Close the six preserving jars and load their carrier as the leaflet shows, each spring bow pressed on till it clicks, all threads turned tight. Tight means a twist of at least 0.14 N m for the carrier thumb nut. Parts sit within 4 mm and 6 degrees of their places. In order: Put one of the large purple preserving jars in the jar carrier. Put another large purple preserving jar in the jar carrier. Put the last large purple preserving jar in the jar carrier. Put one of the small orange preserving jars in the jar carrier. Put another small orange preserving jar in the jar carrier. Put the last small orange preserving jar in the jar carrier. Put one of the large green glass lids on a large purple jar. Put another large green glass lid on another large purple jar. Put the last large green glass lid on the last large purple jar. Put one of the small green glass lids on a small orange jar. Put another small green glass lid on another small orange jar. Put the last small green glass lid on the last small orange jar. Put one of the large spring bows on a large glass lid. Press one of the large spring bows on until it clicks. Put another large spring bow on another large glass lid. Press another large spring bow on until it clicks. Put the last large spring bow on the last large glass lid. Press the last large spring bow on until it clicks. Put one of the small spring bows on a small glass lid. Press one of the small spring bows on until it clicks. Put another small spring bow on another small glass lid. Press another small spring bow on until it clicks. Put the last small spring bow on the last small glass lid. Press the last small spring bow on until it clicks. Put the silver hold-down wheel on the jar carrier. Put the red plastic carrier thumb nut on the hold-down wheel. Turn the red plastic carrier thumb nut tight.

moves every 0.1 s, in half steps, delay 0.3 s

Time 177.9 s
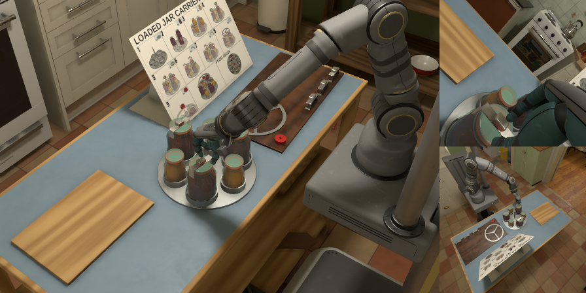C543 R497715470500600500421500561014t513520605i512558606m505536562e582628480

R493530509
hold
hold
hold
hold
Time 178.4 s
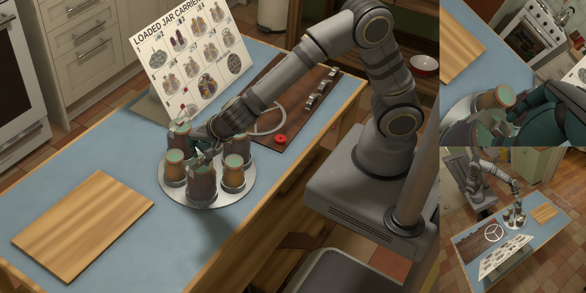C543 R493720473500600500428500570014t513520605i512558606m505536562e576631480

Rt500503500i501495500
Rt500506500i501492500
hold
Rt499505500i500492500
Rt499500500i500494500
Rt500507498i501491497m500500499
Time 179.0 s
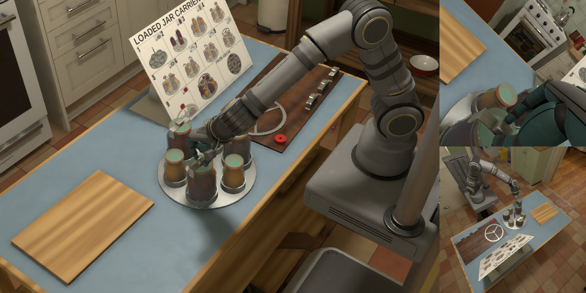C543 R493720473500600500428500570008t513524605i513553606m505536562e576631480

Rt501514495i503485493m500500497
Rt502521492i504481490
Rt502520493i504482492m500500497
R500498502500498500500i504481492m500500497
R500498502500494500500
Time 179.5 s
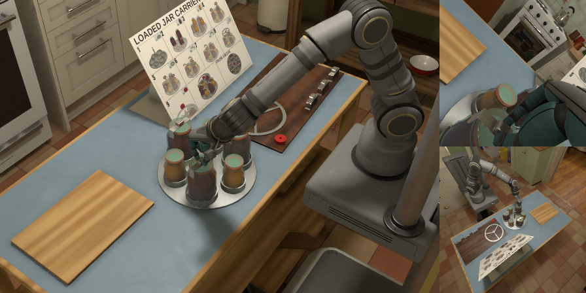C543 R493720473500600500428500570004t513526604i513549606m505536561e576631480

R500498502500490500500m500500497
R502498502500486500500
R502498502500486500500
R502498502500484500500m500500498
R500498502498486502500
hold
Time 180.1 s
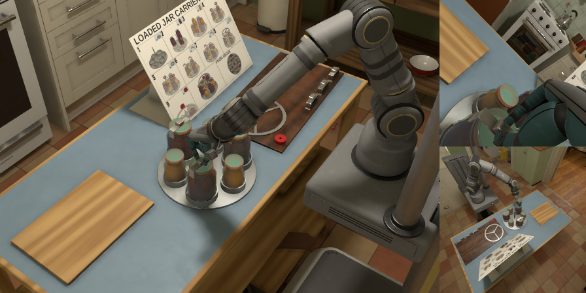C543 R493720473500600500425500567004t513526604i513549605m506537556e576631481

R500498502500494500500m500501498
hold
R500498500500498500500
hold
hold
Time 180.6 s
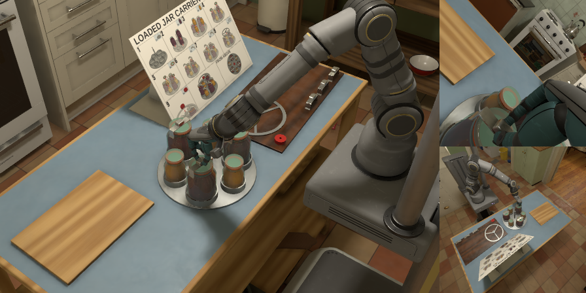C543 R493720473500600500420500560004t514526604i513549606m506537554e578630481

hold
Rt500510497i502490496
R502498502500498500500t500499500i500499500
Ri500501500
R502496502500500500500t500498500i500501500
R502484502t500498500i500501500
R500472502t500497500i500502500
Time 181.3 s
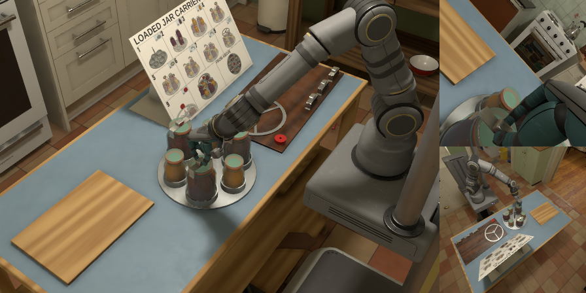C543 R493720473500600500420500560005t514526604i513550606m506538553e578630481

R500470502t499494500i499508499m500499503
Rt499496500i500507499m500498504
Rt499498500m500499506
Rt499500500i500501500m500500505
Rm500501505
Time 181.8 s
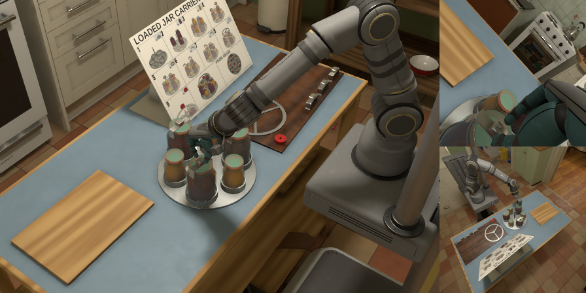C543 R493718473500600500420500560010t514523605i513553606m506538553e579629481

hold
R505488509
R513468522500498500500
R526450546500494500500
R537440576500488500500
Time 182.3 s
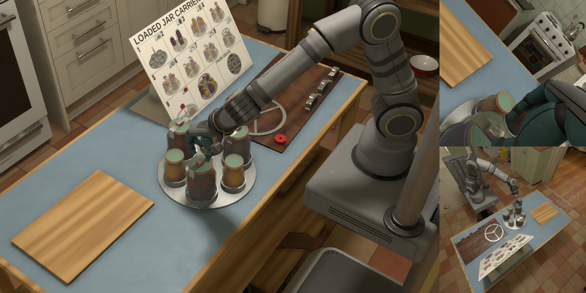C543 R493716473500600500420500560015t513520605i513559605m506537561e580629481

R543444605500480500500
R542458627500472500500
R540476641500466500500
R535490647500462500500
R535496651500460500500
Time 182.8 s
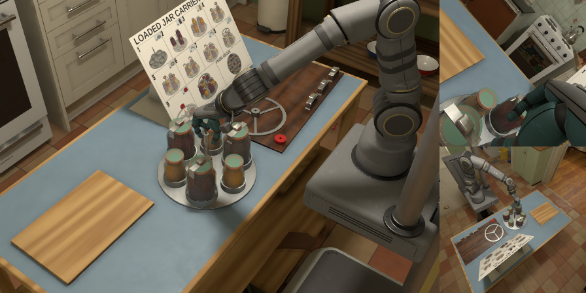C543 R498708483500600500417500555015t513520605i513559605m506537562e590626483

R535498651500460500500
R543496650502462502500
R554496643502466502500
R569498633502472502500
R588500620502480502500
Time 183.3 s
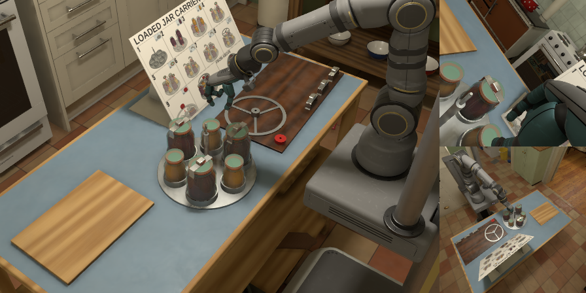C543 R505705510501600499406501534015t513520605i513559605m506537562e598624485

R604500606
R618498594500500500500
R625500583500510500500
R633500574500516498500
R636508566500522498500
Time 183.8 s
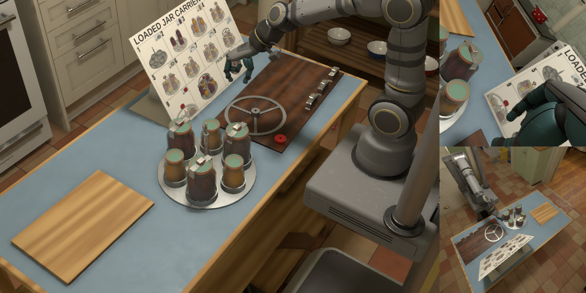C543 R517705534500600500402500518015t513520605i513559605m506537562e599624489

R637518560500526498500
R633536556500530498500
R626556551500532500500
R617578545500532498500
R603598541500532498500
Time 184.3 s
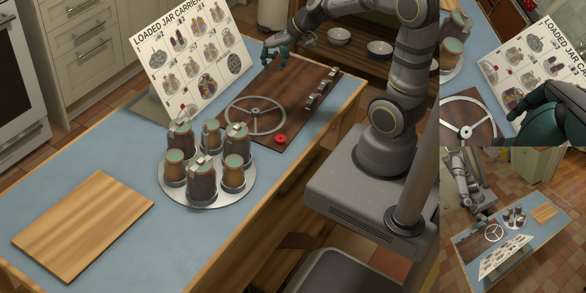C543 R544706551500600500404500527015t513520605i513559605m506537562e605624486

R590612537500528498500
R576618535500524498500
R562610531500516498500
R546592529500510498500
R529564520
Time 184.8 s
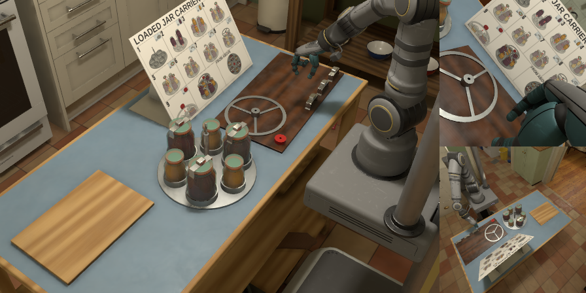C543 R566721560499600500412500547015t513520605i513559605m506537562e604624491

R514536514
R505516505
hold
hold
hold
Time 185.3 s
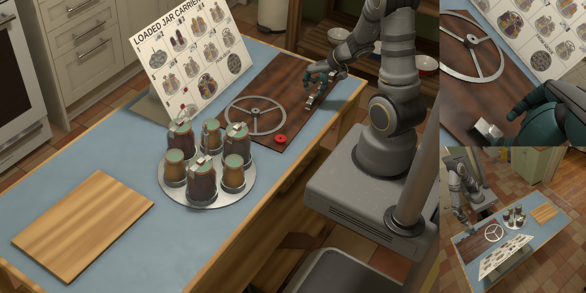C543 R576738565500600499415500553015t513520605i513559605m506537562e597629506

hold
hold
hold
R498500500
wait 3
R498516502
R496530501
R495530503
R498520502
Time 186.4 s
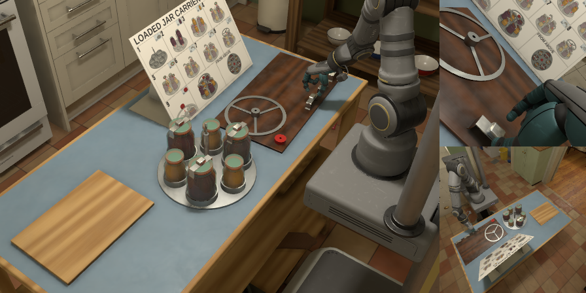C543 R576738565500600500415500553015t513520605i513559605m506537562e597629507

hold
hold
hold
Rt500503500i500497500
Rt500505500i500495500
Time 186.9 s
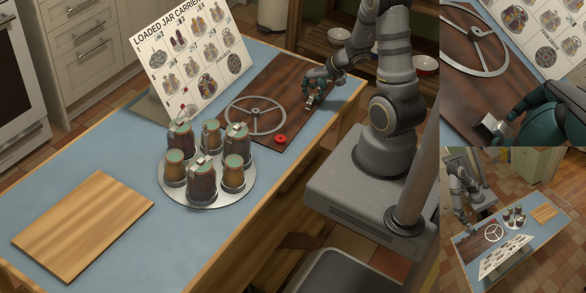C543 R575742565500600500415500553015t513520605i513559605m506537562e595631510

Rt500505500i500495500
Rt499505500i500495500
Rt500505500i501495500
Rt500505500i501495500
Rt500502499i500498499
Rt501507498i501493498m500500499
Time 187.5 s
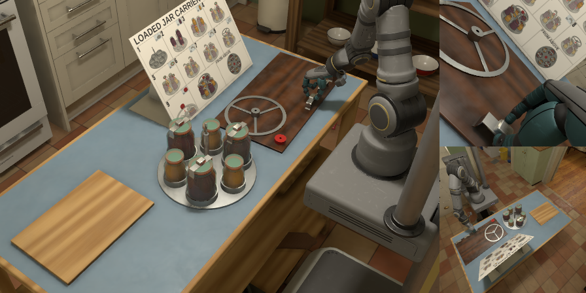C543 R575742565500600500415500553008t513524605i513554605m506537562e595631510

Rt501512496i502488496m500500497
Rt501513495i502487495
R500496502t501514495i502486495m500500497
R500484502m500500497
R498464500
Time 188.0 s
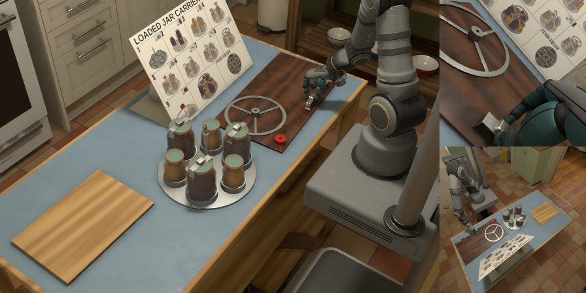C543 R575742565500600500415500553004t513527604i513551605m506537561e595631510

R489434492m500500497
R476410482500502500500
R455390477
R437382477m500500498
R416384482500502500500
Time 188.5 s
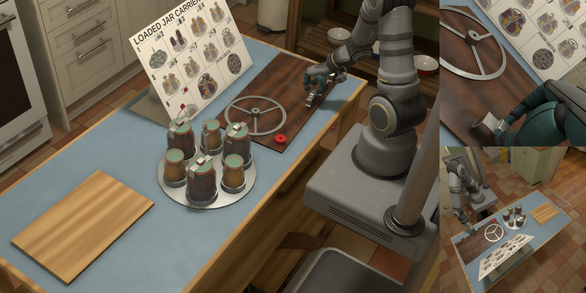C543 R575738565500600500415500553004t513527604i513551605m506537556e597629506

R399392483
R383410485500504500500
R371426483
R361446482500504502500
R356462479500504502500
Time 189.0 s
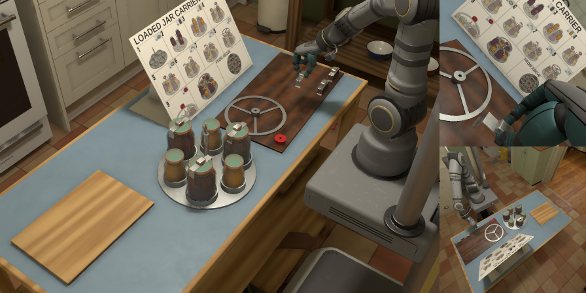C543 R563717561500600500416500554004t513527604i513551605m506537554e605624489

R352478474500504502500
R351490468500504502500
R357496453500504502500
R366498438500504502500
R388500411500504502500
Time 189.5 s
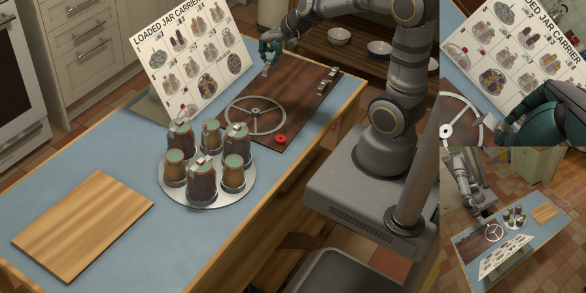C543 R536706557501600500417500556004t513527604i513551605m506537554e602624489

R413500388500506502500
R446500369
R476498357
R503498353500504502500
R519500353
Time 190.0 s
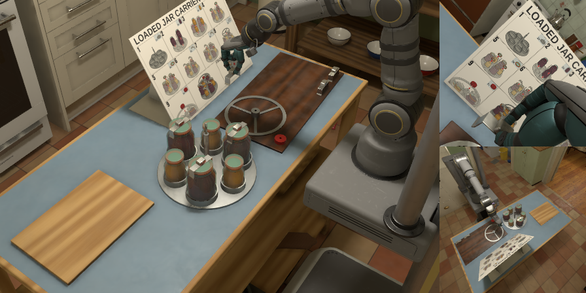C543 R512705543501600500418500558004t513527604i513551605m506537554e593625491

R528500352500504500500
R527502354500504500500
R525508354
R521518358498504500500
R511540370498504500500
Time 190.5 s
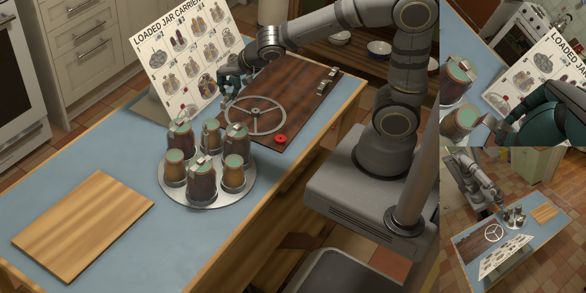C543 R511705515500600500420499560004t513527604i513551605m506537554e602624484

R500560391498504500500
R493570424
R490568456
R493546479
R497526493
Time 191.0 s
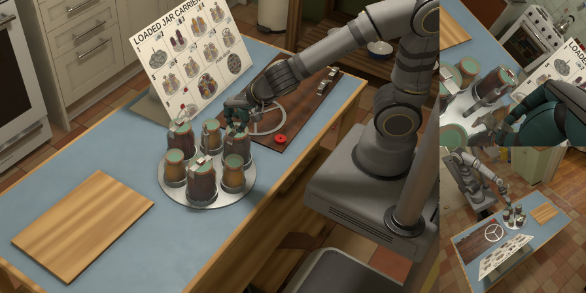C543 R514710488500600501421499561004t513527604i513551605m506537554e604624480

hold
R500502502
hold
hold
hold
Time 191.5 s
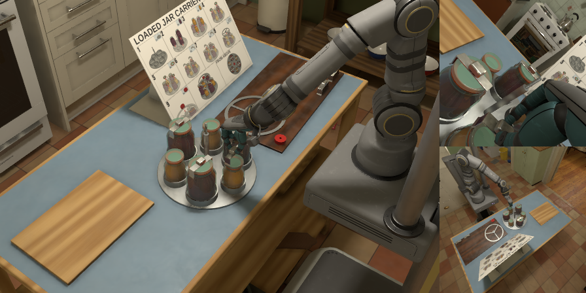C543 R513719482500600500422500562004t513527604i513551605m506537554e596624481

hold
R501498504
hold
hold
Rt502513496m500501499
R500500502
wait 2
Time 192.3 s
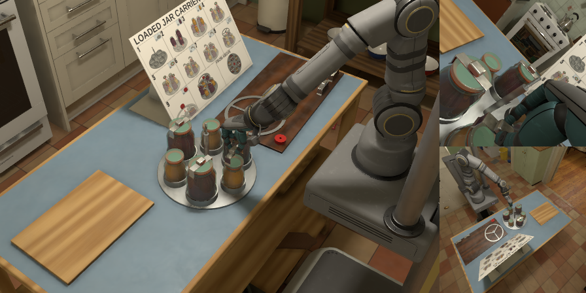C543 R513719482500600500422500562004t513527604i513551605m506537554e596624481

R500504500
R502508500
R502518500
R502526502
R500532502
R500534502
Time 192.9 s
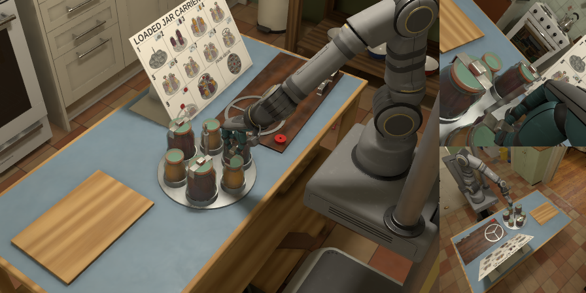C543 R513720482500600500422500562004t513527604i513551605m506538553e596624481

R500524500
hold
hold
hold
hold
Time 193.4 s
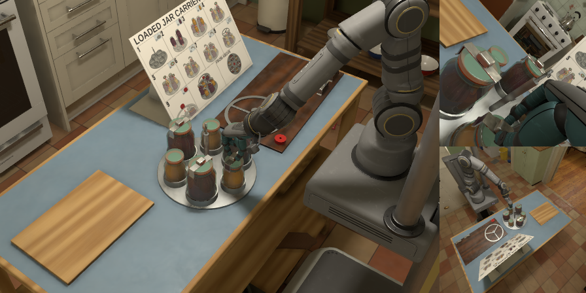C543 R513725482500600500422500562004t513527604i513551605m506538553e592625482

R500500502498498500500t501507498i501493498
Rt501500500i500499500
Rt500499500i500501500
R500498502500502500500t500498500i500502500
R500490502t500498500i500502500
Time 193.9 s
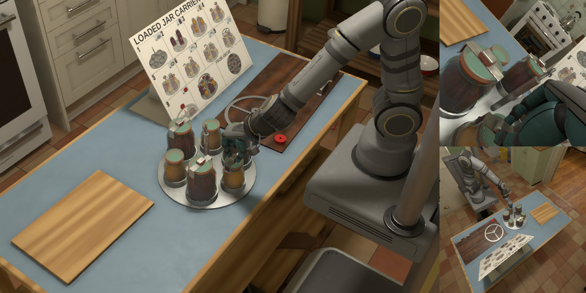C543 R513726482500600500421500562004t513527604i513551605m506538553e591625482

R502480498t500497500i500503500
R511476494t500497500i500504500
R520478489m500501503
R522490487t500498500m500500505
R518498488m499498507
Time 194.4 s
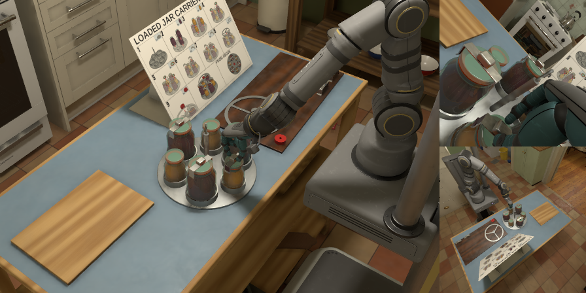C543 R513725482500600500422500562009t513524604i513554605m506538553e592625482

R511510492m499498506
R507514497
R502516498
R502516500m500500502
R502520500
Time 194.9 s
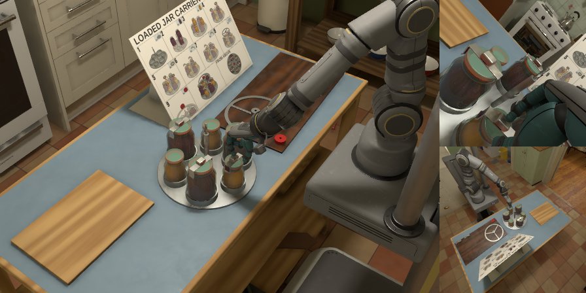C543 R517723479500600500422500562013t513521604i513557605m505536560e596624481

R502526502m500500501
R502528502i500501500
hold
R502518500i500501501
R502508500
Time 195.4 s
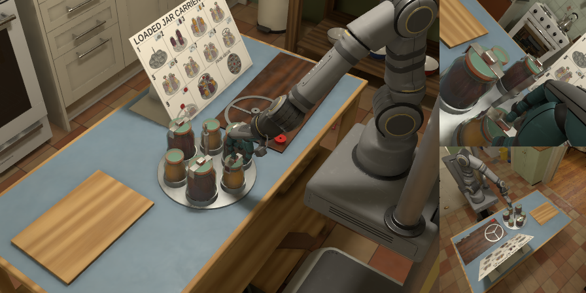C543 R517724479498600500422498562013t513521604i513557605m505536562e595624481

R502494500i500502502
R502484500
R502482500
hold
Ri500499500
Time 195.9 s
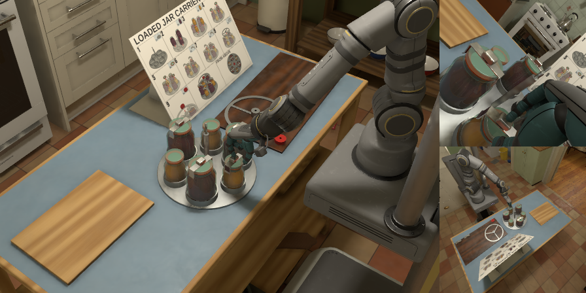C543 R517724479499600500422499562013t513521604i513558605m505536562e596625481

hold
Ri500499499
hold
R503488508t500499500
R507466519i500501500
R514444542
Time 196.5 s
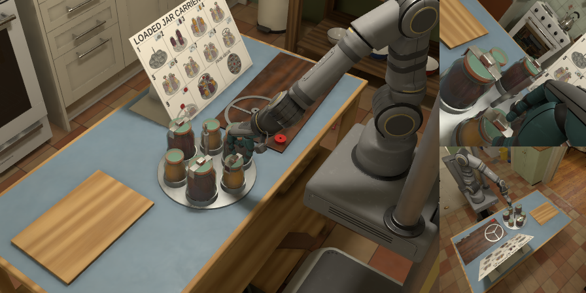C543 R517722479500600500422500562013t513521604i513558605m505536562e598624480

R520426570500502500500
R520430598500506498500
R517446622500508498500
R512474637500510500500
R507498645500510500500
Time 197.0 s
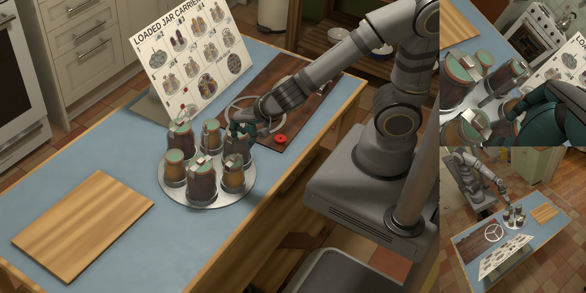C543 R519713485500600500422500563014t513520604i513558605m505536562e605624480

R503518648500512500500
R501528648502512500500
R500532650502512500500
R505534648502512500500
R513532647500512500500
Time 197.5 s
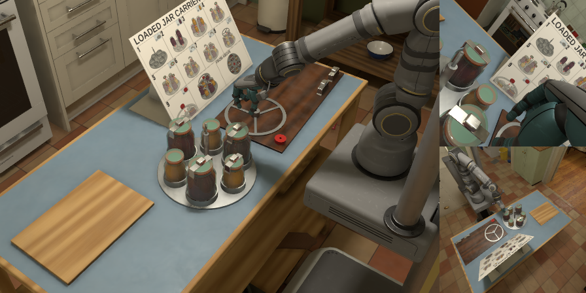C543 R521710512500600499426501568014t513520604i513559605m505536562e609624481

R525528645
R544522642502506500500
R563514635
R586506620502500500500
R604496604502496500500
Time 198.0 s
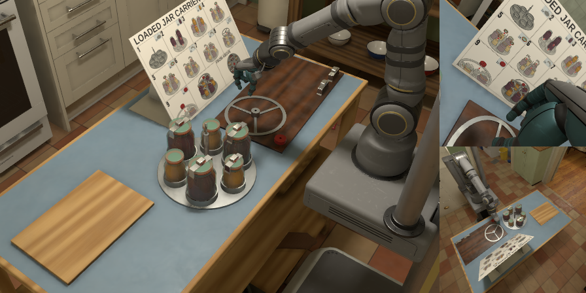C543 R523716540500600499431501573014t513520604i513559605m505536562e597624488

R620488588500492500500
R628478575502488500500
R632476566502484500500
R633474558502482500500
R636488554502480500500
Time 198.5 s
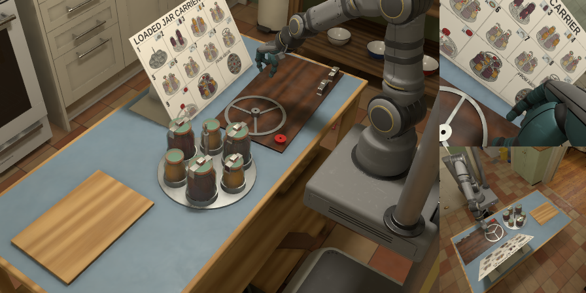C543 R541717561501600499431501572014t513520604i513559605m505536562e598625493

R636504554500478500500
R628534551500478500500
R616564547500478500500
R599588545500480500500
R579604542500484498500
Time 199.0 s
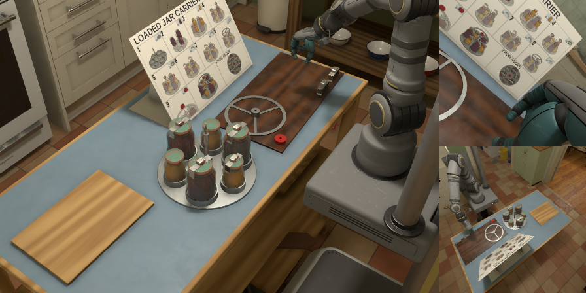C543 R567714573500600500423500563014t513520604i513559605m505536562e603625494

R559602539500488498500
R542588532
R525564524502496500500
hold
R503516507
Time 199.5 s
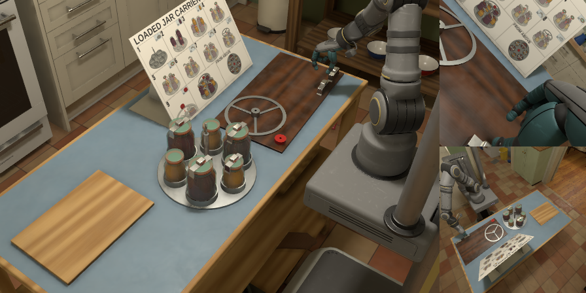C543 R584731581500600499416501554014t513520604i513559605m505536562e604630511

hold
hold
R500500500
R500502500
R500510498
R501520496
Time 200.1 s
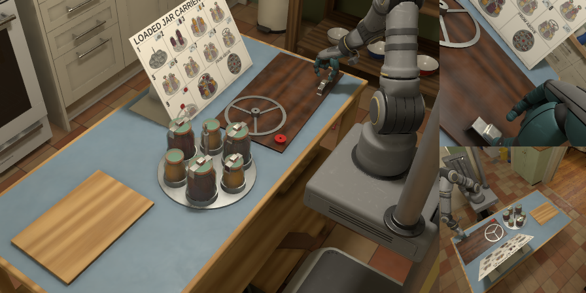C543 R586738584500600500415500553014t513520604i513559605m505536562e605634518

R501526496
R501528496
hold
hold
hold
hold
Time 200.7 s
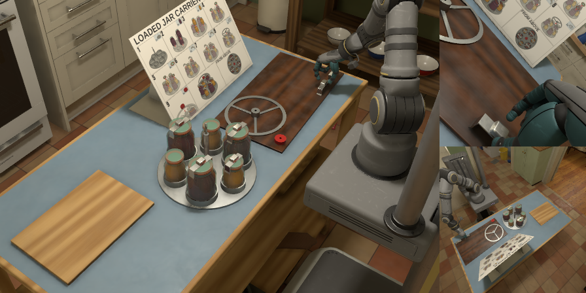C543 R587740583500600500415500553014t513520604i513559605m505536562e606635520

R500500502
hold
Rt500505500i500496500
hold
Rt500505500i500496500
Rt500504500i500496500
Rt500504500i500496500
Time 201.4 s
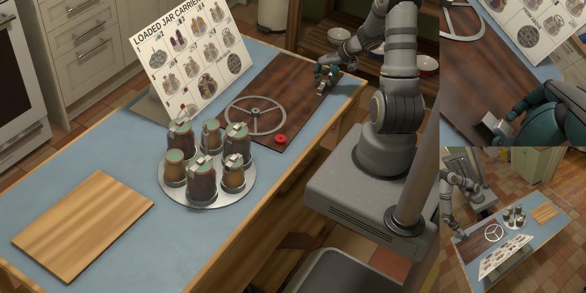C543 R587742583500600500415500553012t513522604i513557605m505536562e606636521

Rt500504500i500496500
Rt500501500i500499500
Rt500505498i500494498m500500499
Rt501510496i502489496m500500497
Rt501513495i502487495
R498492500m500500497
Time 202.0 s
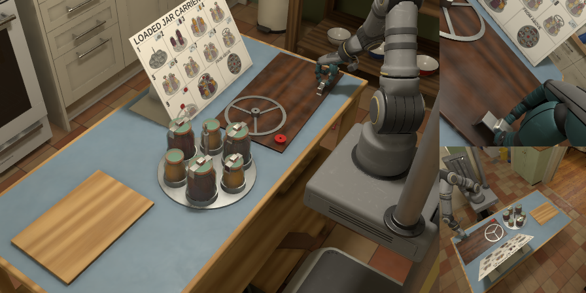C543 R587742583500600500415500553005t513527605i513553606m505536562e606636521

R498476500t501513496m500500497
R492452497
R483424489m500500497
R468402483500502498500
R451386477
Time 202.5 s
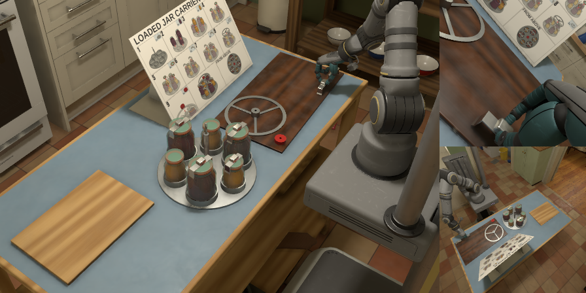C543 R587741583500600500415500553003t513528604i513551605m505537558e606636520

R428388469m500500498
R408400462498502500500
R392424454
R378450448498504500500i502488496m500501498
R371472441500504500500
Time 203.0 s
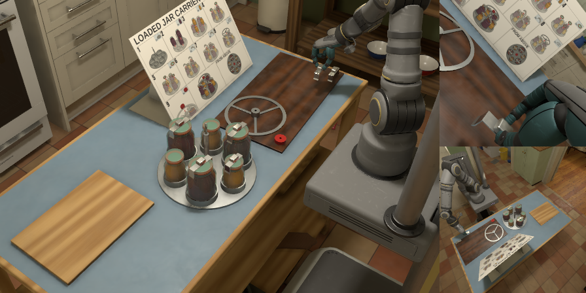C543 R580724580501600500416500554003t513528604i513551605m505537555e604628507

R368486436500506502500
R369494430
R372498425500504502500
R376500419500504502500
R382500412500504500500
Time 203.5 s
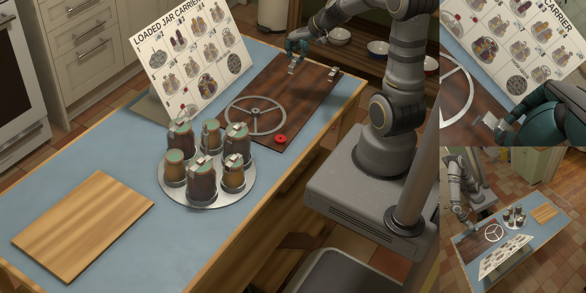C543 R557713569501600500417501556004t513528604i513551605m505538553e602625495

R387500405500504502500
R391498399500504502500
R396498394500506502500
R399498392
R401500390500506502500
